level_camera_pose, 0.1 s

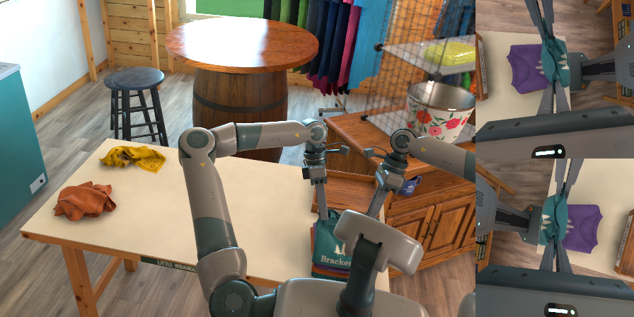R 412 861 985, -29 92 -26, 15 31 94, 7. L 280 861 1006, 19 92 -34, -16 -31 -94, 6. Base. Camera 1045, 1 55 83, 100 -2 0
R603715496471592474515531594007 L570715502519592466484469406006 B500500500

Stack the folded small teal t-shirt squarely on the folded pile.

R604719501470590469515537592006 L571720506518590461485464408005
